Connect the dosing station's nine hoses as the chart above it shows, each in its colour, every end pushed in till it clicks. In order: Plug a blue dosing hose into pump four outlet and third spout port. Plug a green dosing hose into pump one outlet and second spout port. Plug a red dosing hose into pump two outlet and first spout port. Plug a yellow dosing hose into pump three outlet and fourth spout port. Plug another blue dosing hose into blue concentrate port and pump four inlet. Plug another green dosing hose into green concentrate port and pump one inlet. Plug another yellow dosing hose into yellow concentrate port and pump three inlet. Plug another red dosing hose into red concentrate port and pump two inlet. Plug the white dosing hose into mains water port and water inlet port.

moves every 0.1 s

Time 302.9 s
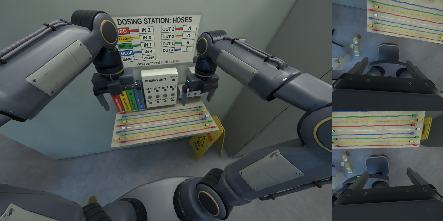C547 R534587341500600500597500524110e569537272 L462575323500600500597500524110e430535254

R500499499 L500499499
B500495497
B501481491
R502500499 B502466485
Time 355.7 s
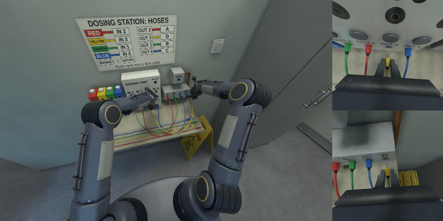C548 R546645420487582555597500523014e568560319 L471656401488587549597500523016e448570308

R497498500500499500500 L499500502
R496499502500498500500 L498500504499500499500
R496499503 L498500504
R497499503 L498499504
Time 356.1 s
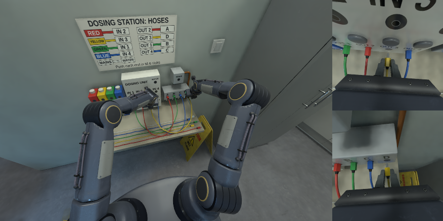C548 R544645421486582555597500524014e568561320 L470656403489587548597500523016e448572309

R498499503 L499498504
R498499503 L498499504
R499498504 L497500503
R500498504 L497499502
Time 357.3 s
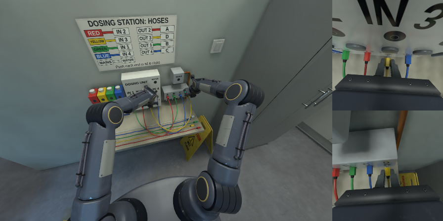C547 R544645425487582555597500524014e567563323 L469656407489587548597500523016e448575312

R497499504 L497499505
R496499505 L498499506
R496499506 L498499506
R496499507 L498499506
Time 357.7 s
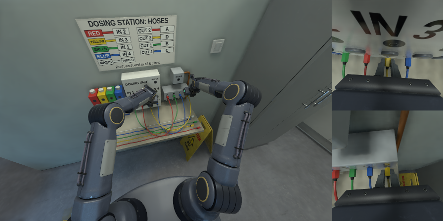C547 R543645426487583554597500524014e566564325 L469656409489588547597500523016e448577313

R495499508 L497499508
R495499508 L497499509
R496499507 L497499507
hold
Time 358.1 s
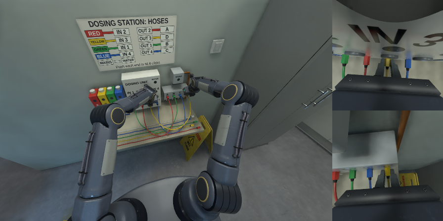C547 R543645428487583553597500524014e565566327 L468656411489588547597500523016e448579315

hold
R496499506
R496499505502500500514 L498499505502500500515
R497499503 L498499503502500500512
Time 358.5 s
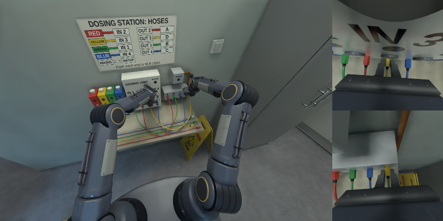C547 R543645428487583554597500524014e565566326 L469656411489588547597500523016e448579315

R497498501502499501500 L499499501
R498497499 L499497500
R501495494 L500494496
R502487487501502500500 L500488489501499501500
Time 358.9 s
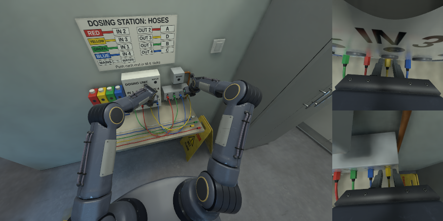C548 R543644426486583555597500524028e566564323 L469655409489587548597500523028e448577312

R503482483501505501500 L503482483501497500500e498484491
R505479479501510502500 L503479479500494500500
R507479476501513502497 L500479476500491500500
R511484474501516502500 L493483473500488500500
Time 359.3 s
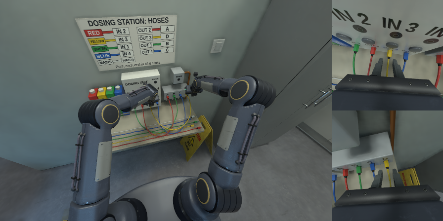C548 R546636417493581558600502509028e564555315 L469646400484587547594500533028e448568307

R515491473501518503500 L483490472500486500500
R518498474501519503495 L472496472500484500500
R520502475501519503489 L465500472500484500500
R522505474501519503500 L460503472499484500500
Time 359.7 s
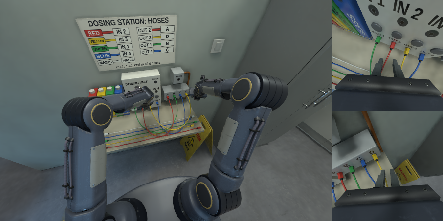C547 R554636406506580559598507480014e559547306 L457645388473587542584499554028e447559300

R523506473501520503496 L459503472499483500500
R524506473501520503500 L459503471500483500500
R523506474501519503497e489493491 L460503471500483500500
R522507475501519503500 L460503471500483501500
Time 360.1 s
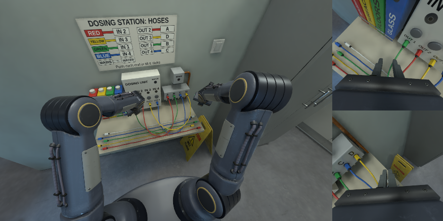C547 R563638396518580558589512457004e554543301 L442647378465587535570499571028e444553294

R520509478501519503495 L461503472500484501497
R517515483501520503500 L460503471499484500500
R513520489501520503500 L459503471499483500500
R508527496501519503500 L460503472500483500500
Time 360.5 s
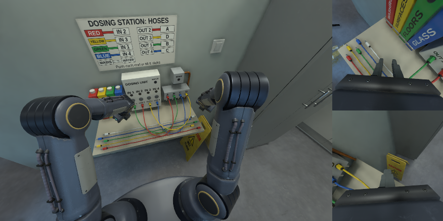C547 R571645390530580552573517433000e544543303 L424648366457587525550500586025e440550290

R506531501501519503500 L461503471500483500500e487496493
R504533504501519503500 L462503471500484500500e486497494
R503533503501519503500 L461503471500483500500e488498495
R499530502502518503500 L463503472500484500500e490499496
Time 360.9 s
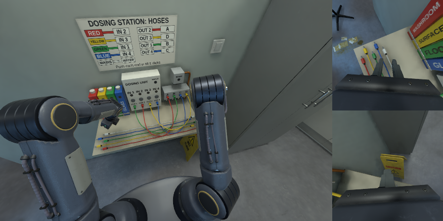C547 R573659391540581543549521416000e531553316 L408650354453587514527499596025e435548286

R493527501502518503500 L463505472500484501500e490501498
R482521498501516503500 L467509477500483501500
R473516494500513502500 L471515483500483500500
R465509492500508501500 L478523490500484500500
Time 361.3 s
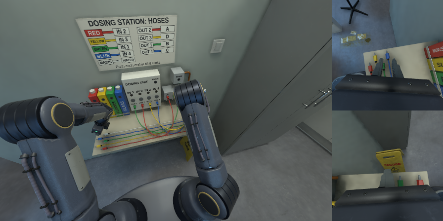C547 R565670390546582533526523406000e520562322 L392656345450587500500500600025e431550287

R462505490501504501524 L483529496500484500500
R465502490501502501500 L488530499500485500500
R471500491500501500500 L491528501500488500500
R481499495 L495519501500492500500
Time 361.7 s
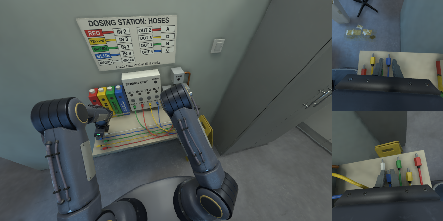C547 R552671387547582533523525406015e509563318 L387667345451587491481500598025e431559298

R489500497 L496512500500495500500
hold
R499499499
hold
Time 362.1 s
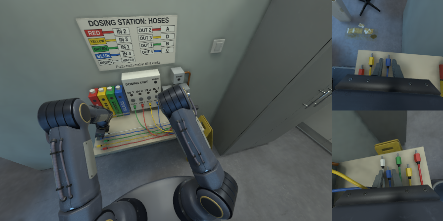C547 R549671386547582533523524406024e507564317 L386670345452587488477500597025e430562300

L501499499500500500500
hold
hold
R501500499 L501499500
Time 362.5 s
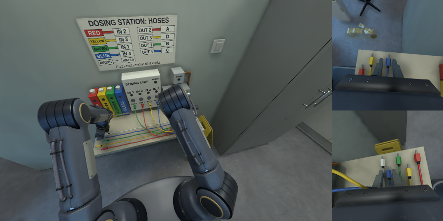C547 R549671386547582533523524406024e507564317 L386670345452587488476500597025e430562300

hold
hold
R501499500
hold
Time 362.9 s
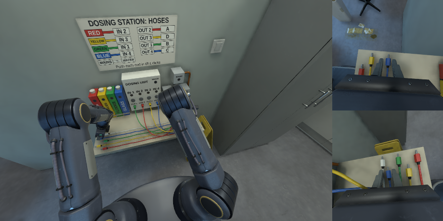C547 R549671386547582533523524406024e507564317 L386670345452587488476500597025e430562300

hold
hold
R502503500500497500500 L500504500
R502507500500495500500 L500509501
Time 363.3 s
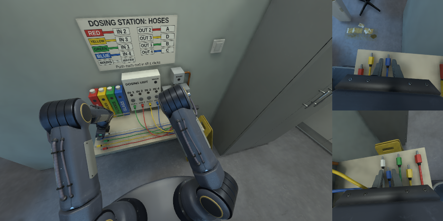C547 R549672387546582534526524406024e507564317 L386672345452587488477500597025e430562301

R500510500500496500500 L501512501500499500500
R498510500500497500500 L501513500
R496507499 L500511500
R495503498 L500507499
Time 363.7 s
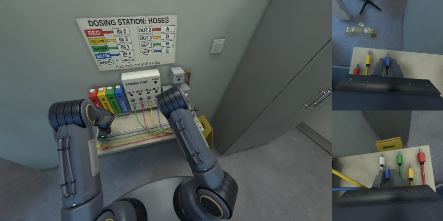C548 R548675387545582535529524407024e506566319 L386677346452587488476500597024e431566304

hold
R499500499 L501501499
R500500499500500500476 L501501499500500500475
hold
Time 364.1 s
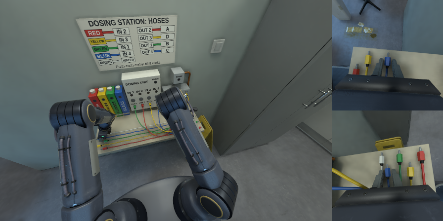C547 R548676387545582535529524407024e505567319 L386677346452587488476500597025e431566304

R500501500
hold
hold
hold
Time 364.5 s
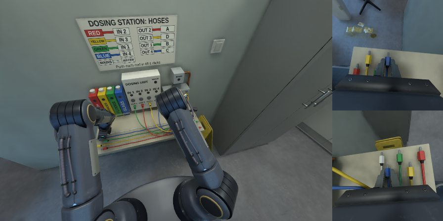C547 R547676387545582535529524407015e505567319 L386677346452587488476500597016e431566305

hold
hold
R500496498 L501498499
R500492496500499501500 L501493498500501500500
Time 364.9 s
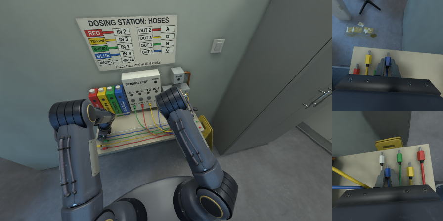C548 R547675386545582535529524407015e505566318 L387676346452587488476500597016e431566304

R501482492499497500500 L503481496500503500500
R502471488497494500500e519473484 L505469494500505501500
R502461483495491498500e527464476 L506459492500509501500
R501456479494488497500e529462469 L508455490500512500500
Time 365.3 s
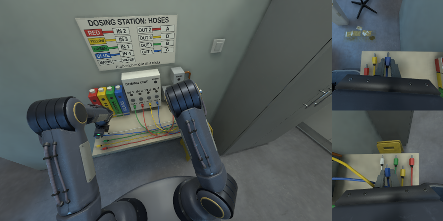C548 R548662381542584536540519410015e513555311 L389662343450586493486500599016e432557296

R499454476494487496500e529464464 L510455486500514500500
R497455473493486496500e531467461 L514456481500516500500
R495460471493487496500e531472461 L519459476500516500500
R492463470494487496500 L523462474499516500500
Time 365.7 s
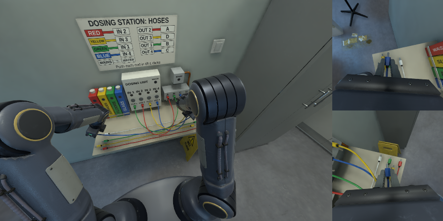C547 R546643369539585536558508419015e526541294 L396644335450586506510499599016e431543276

R487466473495486496500 L525465477499517500500
R482470480495485497500 L524469484500518500500
R475475491496484498500 L523475499500518500500
R468479502498483498500 L523479513500518500500
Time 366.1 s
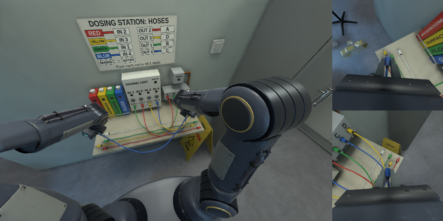C547 R536631363533586540576501435015e538535281 L406632332453586519537500593016e427536257

R463482510499482499500 L522481524500518500500
R460484513500481500500 L521482530500519500500
R458484514500480501500 L521484533500520500500
R459485514500481501500 L520485532500519500500
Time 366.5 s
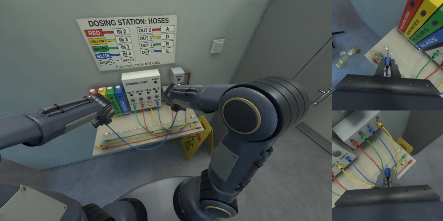C547 R519624369521586547591500459015e538535281 L415624344460586531561500579016e428537257

R459486515500481500500 L520485532500519500500
R459487516501481500500 L519488533501520500500
R462492520501480501500 L514494535501520500500
R467498525500480501500 L510500536500519500500
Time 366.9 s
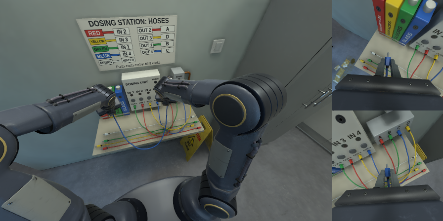C547 R502620378507586551599500487015e536536286 L422621359471586541582500558016e428538263

R471505530500481500500 L507507538500519500500
R474509534500481500500 L505510539501520499500
R477511536501482500500 L502511538501518499500
R480511535501484501500 L501510537501515500500
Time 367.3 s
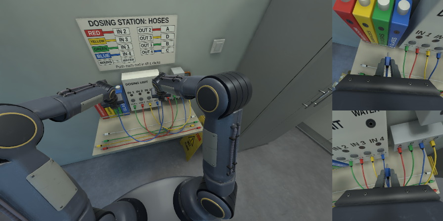C547 R491624393493586551599499514015e532542299 L424625376483586547594500534016e426543275

R483510533500488501500 L499509535500512500500
R488508529500493500500 L497507529500508500500
R492504521501496500500 L497504521
R496501512 L498501513
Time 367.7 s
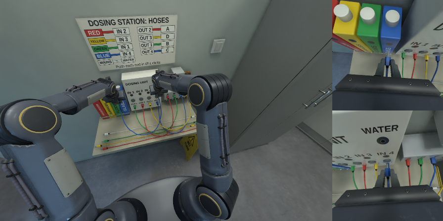C548 R486628404488586550597500524015e530549310 L423628388488587549597500524016e424550285

R500500505 L499499505
hold
hold
hold
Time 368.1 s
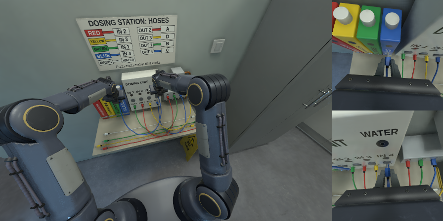C547 R486628405488586550597500524015e529549311 L423628389488586549597500524016e424551286

hold
hold
hold
hold
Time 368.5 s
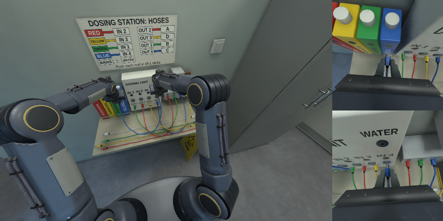C547 R486628405488586550597500524015e529550311 L423628389488586549597500524016e424551286

hold
hold
hold
R500499499
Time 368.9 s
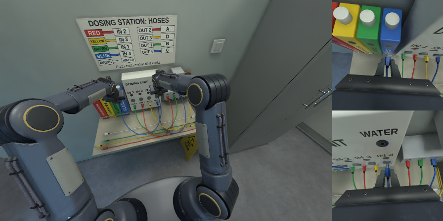C547 R486628405488586550597500524015e529550311 L423628389488586549597500524016e424551286

R499499500 L500499501500501500500
R498498501 L500500503499501500500
R498499502500499500500 L499500504
R498499503 L500499504499501500500
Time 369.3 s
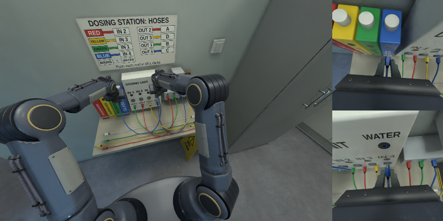C547 R485628406488586550597500525015e529550312 L422629391488587548597500523016e423552288

R499499504 L500499504
R499498504 L499499504
R499499504 L499499504
R500499503 L498499503
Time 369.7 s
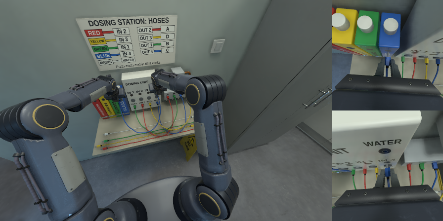C547 R485627408487586550597500525015e528551313 L422628393489587548597500523016e423554290

R501499503 L498499502
R500498502 L499498502
R499498501 L501498501
R498499500 L502499501
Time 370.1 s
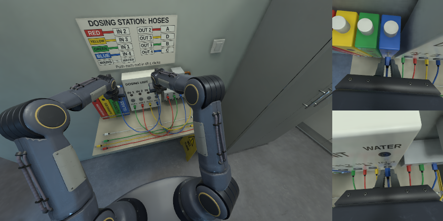C547 R484627409488586550597500525015e528552314 L422628394489587548597500523016e423554290

R498500500 L502500501
R499500500 L500501501
R500500501 L499501501
R500500503 L499500502
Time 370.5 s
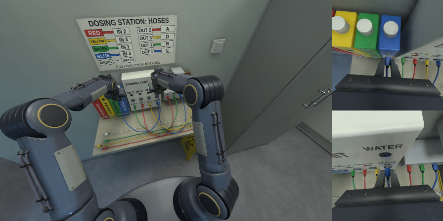C547 R484628410488586550597499524015e527553315 L421629395489587548597500523016e423555291

R500499504 L499499503
R498498505 L499499505
R498499506 L499499506
R498499506 L499499506
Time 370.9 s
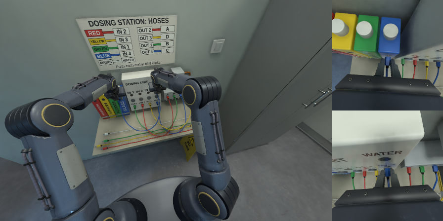C547 R484628412488586549597500524015e527554317 L421628396489588547597500523016e423556293

R497499506 L498499507
R497499508 L498499508
R497499509 L498499509
L499499507
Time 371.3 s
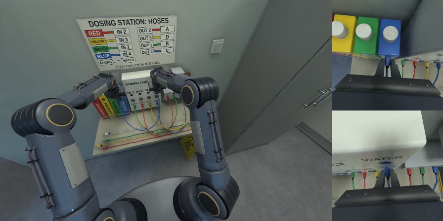C547 R483628414488586549597500524015e526556319 L420628398489588546597500523016e423558296

L499499507502500500500
hold
hold
hold
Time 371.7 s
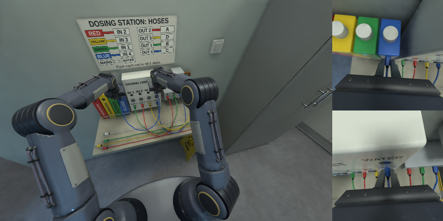C547 R483628414488586549597499524015e526556319 L420628398489588546597500523016e423558296

hold
hold
L499499506
R498498505502499501515 L499499505502500500515
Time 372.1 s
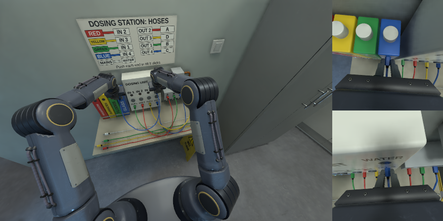C547 R483628414488586549597499524015e526556319 L420629398489588546597500523016e423558296

R498498503502499501512 L499499503502500500511
R499498502502500501513 L500499501502500500512
R499497500 L501498499
R500494498 L502496494
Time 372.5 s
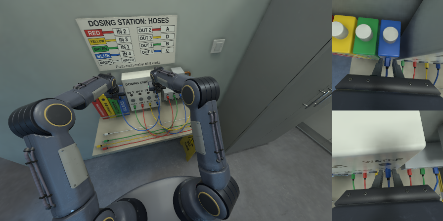C547 R483627413488586550597500524026e526555317 L421629398489587547597500523027e423557294

R503490490501501500500 L503488488501498501500
R505483484500502500500 L504482483501496501500
R509478478500506501500 L505479477500492500500
R514478475500509500500 L505478472500489500496
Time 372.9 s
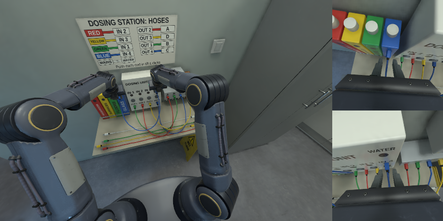C548 R486620406490586551598501518028e529550311 L422621389484587547595500532028e425551287

R524485476500512500500 L503483469500486500500
R534493480500515500494 L499491467500485500492e505486480
R545501484499517500500 L496498466499485500500
R550506486499517500491 L495502466499485500495
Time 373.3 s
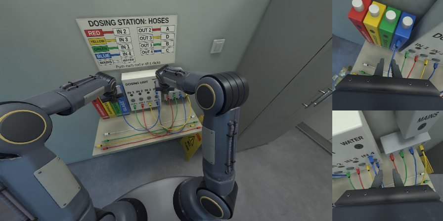C547 R502618398502586551600501496028e533543302 L421618376475587542586500552014e428544277

R553508487500517500500 L494505466500485500500
R552508487500517500491 L494505466500485500495
R554508487500517500500 L493504465500485500500
R554509487499517500497 L493504465500485500500
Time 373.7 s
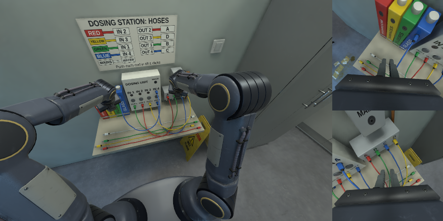C547 R525622393514586549596501471012e538540296 L418620361466587536572499569009e429540269

R552509486499517500500 L494505466500486500500
R553508486500517499497 L493506467499486500500
R553508487500517499500 L492509470499485500500
R552508487500517500500 L492514475500485500500
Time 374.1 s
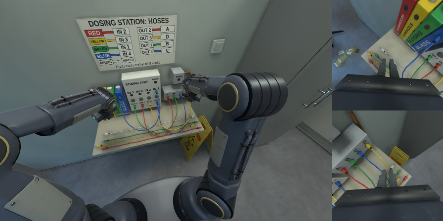C547 R548626387526586544585501447007e542538293 L415624348459587527555500584009e430538263

R552509486500517500500 L490521482500485501500
R550509486499517500493 L489526488499486500505
R545515489499517500500 L488529490499486500500
R537522493500516500500 L488530492500485500510
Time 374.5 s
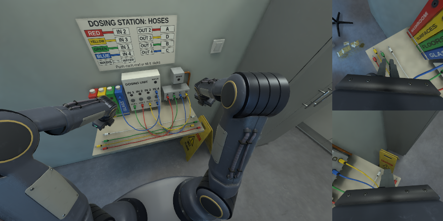C547 R568632382536587535569501427000e544539294 L410636343453587517535500594009e432539268

R525532497500516499500 L488531493500485500500
R515541501500517499500 L488531493500486500514
R508547504500517500500 L488530493500486500500
R504549504500516500500 L489529495501485500500
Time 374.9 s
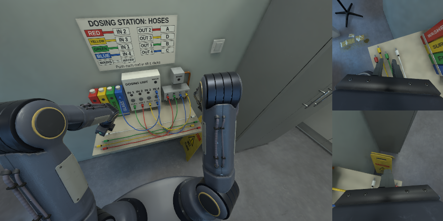C547 R575651383544586524548500412000e535547309 L405649340451587506513500599024e436543279

R499547503500515500500 L490528497501486500500
R494544501500515500500 L490527499500486500500
R485536499500513501500 L491527500500485500500
R476527496500510501524 L492526501500486500500
